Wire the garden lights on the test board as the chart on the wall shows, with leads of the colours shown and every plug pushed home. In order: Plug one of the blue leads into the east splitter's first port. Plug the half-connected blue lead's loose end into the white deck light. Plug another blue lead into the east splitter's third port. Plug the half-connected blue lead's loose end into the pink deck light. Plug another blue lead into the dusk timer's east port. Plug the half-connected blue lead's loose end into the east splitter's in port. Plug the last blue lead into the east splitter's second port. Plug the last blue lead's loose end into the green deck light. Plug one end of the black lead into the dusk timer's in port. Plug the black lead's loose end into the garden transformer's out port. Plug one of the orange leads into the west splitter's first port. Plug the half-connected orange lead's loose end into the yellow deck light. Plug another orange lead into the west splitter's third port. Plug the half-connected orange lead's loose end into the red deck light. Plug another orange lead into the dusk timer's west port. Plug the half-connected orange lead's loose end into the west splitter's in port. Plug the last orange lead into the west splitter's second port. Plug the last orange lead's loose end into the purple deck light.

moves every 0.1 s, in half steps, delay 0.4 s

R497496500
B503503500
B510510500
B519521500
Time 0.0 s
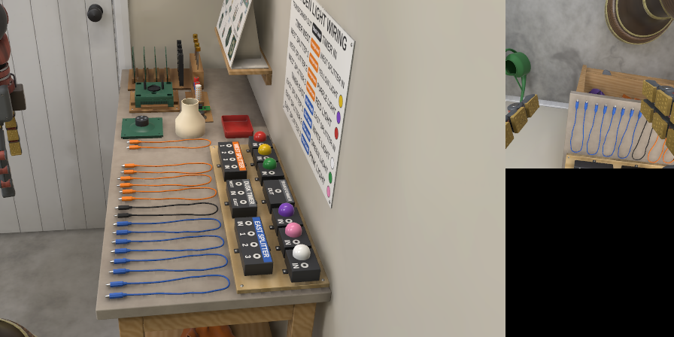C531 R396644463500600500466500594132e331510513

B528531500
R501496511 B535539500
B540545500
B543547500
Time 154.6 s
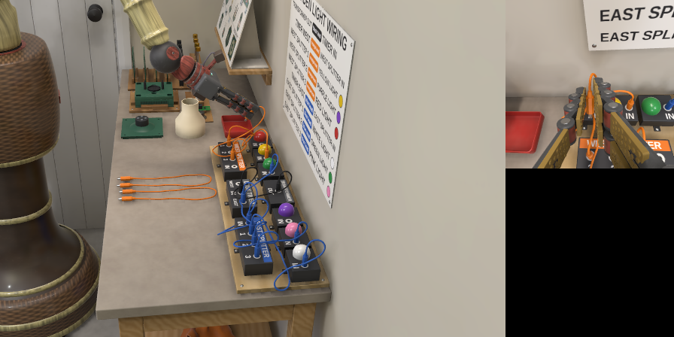C531 R507678611582554521522504403011e393560626

R501508506498500496500
R499496504
hold
hold
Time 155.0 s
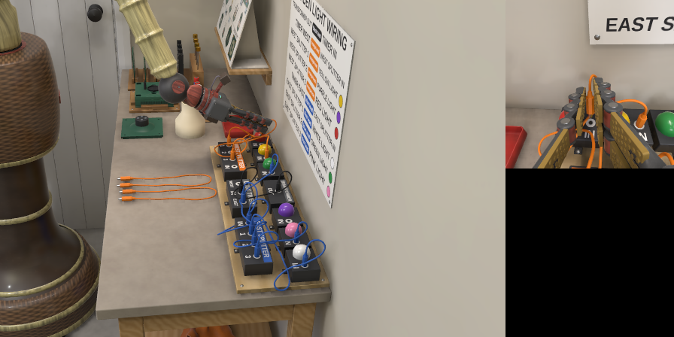C531 R514689613588543521524500403011e398573625

R499512502498500499500
R500526503496500499500
R497530503
R496520502
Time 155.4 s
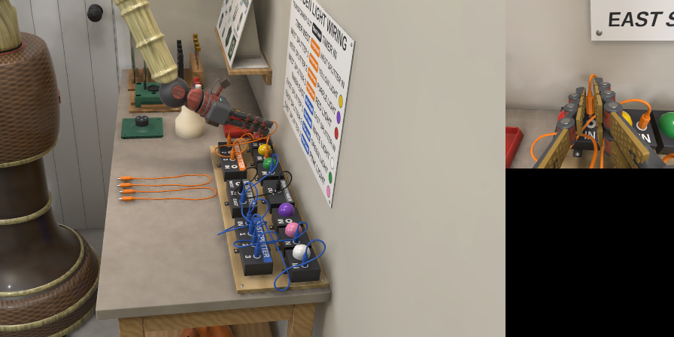C531 R514690614588542521524499403011e398574625

R487506500
R480502499499500502500
R477504497
R476510498
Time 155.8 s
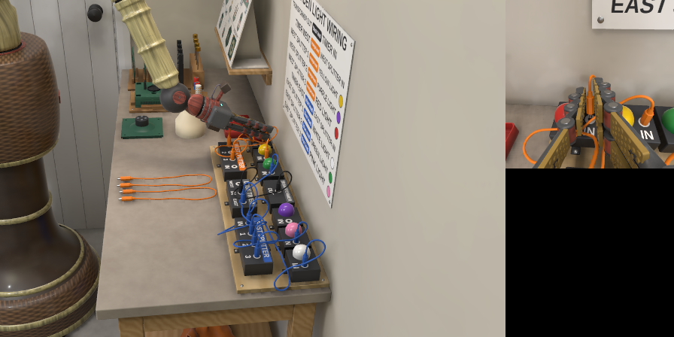C531 R514695614588542520524497403011e399578625

R480516499501500506500
R483522502
R487524503499500507500
R486526504
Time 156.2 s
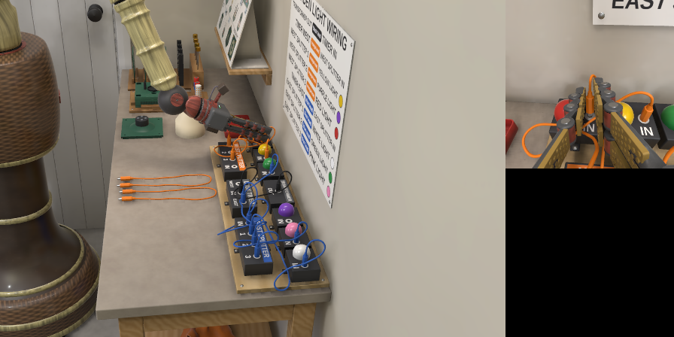C531 R513695613589541520524497403011e399578624

hold
R487518503
hold
hold
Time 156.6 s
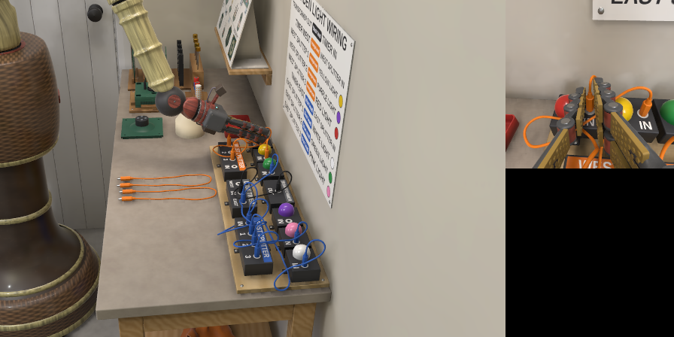C531 R511696613588542520524497403011e399579624

R492508501502502504500
R496500502502502501500
R497498500
hold
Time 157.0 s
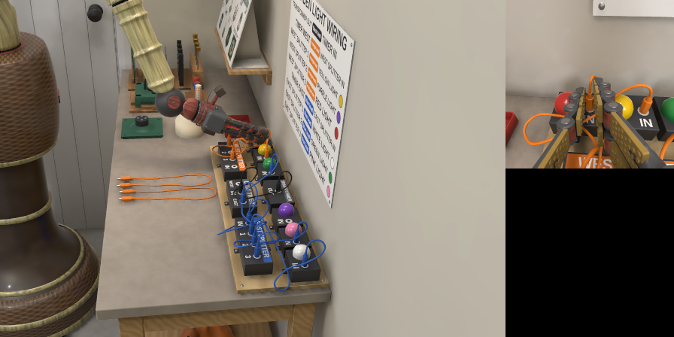C531 R511696613588542520524496403011e399579624

hold
R496494502
hold
hold
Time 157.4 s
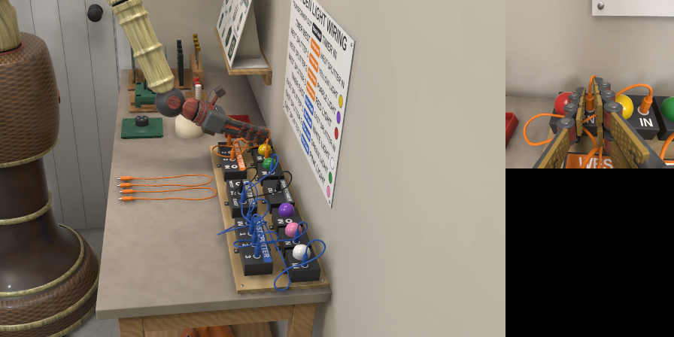C531 R511696613588542520523497403011e399579624

hold
R496494502501500498510
R496494502500500500508
hold
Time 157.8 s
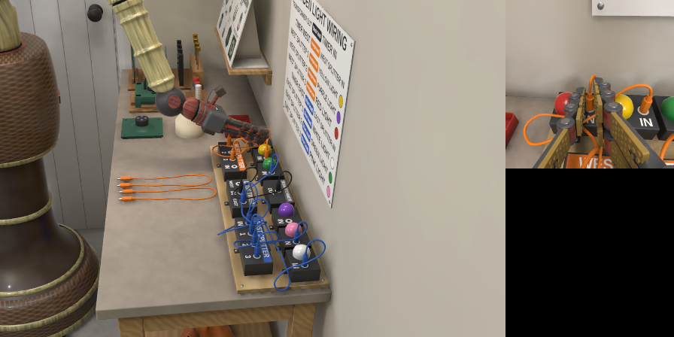C531 R511696613588542520523497403011e399578624

R496494502500500500500
hold
R497496500
R500498500499500502500
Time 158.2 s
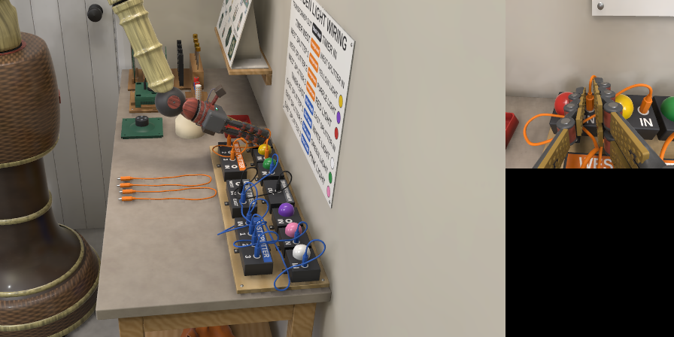C531 R511696613588542520523497403011e399578624

R498498499499500507500
R496496499496500517500
R490492500493498531500
R481482498494498539500
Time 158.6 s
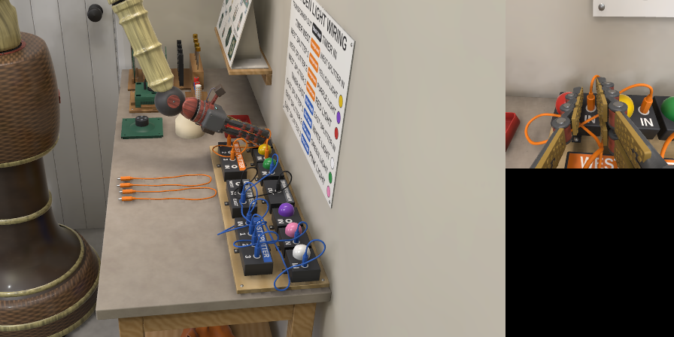C531 R511696613588542520523497403019e399578624

R465462492500500541500
R450446488507500542500
R436422481511500540500
R424402476511498537500
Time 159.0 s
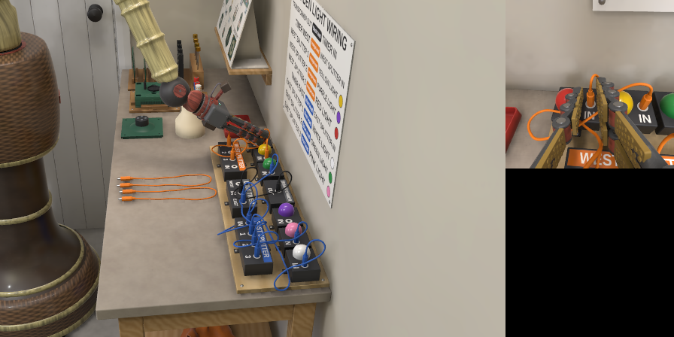C531 R510696613579558519525499403019e398570626

R406406464508498538500
R387434449505498538500
R377468433501498537500
R375492426498496537500
